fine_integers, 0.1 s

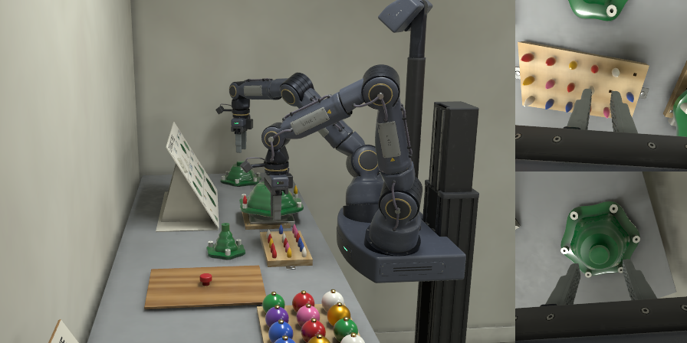R 459 -550 983, 0 0 -100, -34 -94 0, 54. L 406 158 950, 0 -1 -100, 9 -100 1, 24. Base. Camera 605 1850 1524, -8 -96 -26, -100 9 0
45902,-55038,98309,-30920,5398,4,5395,40606,15808,95034,31307,1431,20,2373,0,0,0

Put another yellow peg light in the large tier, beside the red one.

45903,-55042,98309,-30925,5400,3,5395,41961,19526,93064,31422,497,36,2373,-1,1,1
